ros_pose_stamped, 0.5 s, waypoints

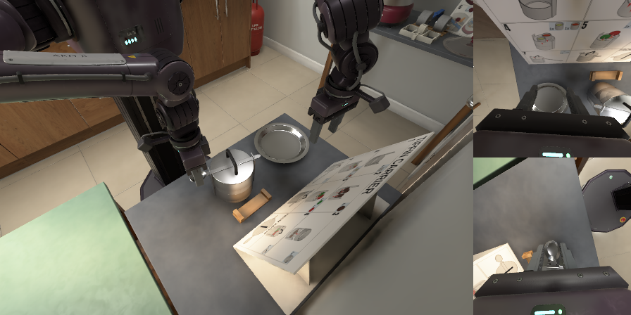R 417 -112 111, 9 -4 -100, -91 40 -10, 31. L 599 175 181, 0 0 -100, -24 -97 0, 58. Camera 734 -273 612, -44 43 -78, 72 69 -3
right_pose: {position: {x: 0.4174, y: -0.1115, z: 0.1107}, orientation: {x: -0.548, y: 0.835, z: -0.042, w: 0.026}}
right_gripper: {position: 0.0315}
left_pose: {position: {x: 0.5994, y: 0.1755, z: 0.1811}, orientation: {x: 0.993, y: -0.122, z: 0.002, w: 0.001}}
left_gripper: {position: 0.0580}

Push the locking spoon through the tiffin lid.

right_pose: {position: {x: 0.4176, y: -0.1115, z: 0.1163}, orientation: {x: -0.548, y: 0.835, z: -0.042, w: 0.027}}
right_gripper: {position: 0.0553}
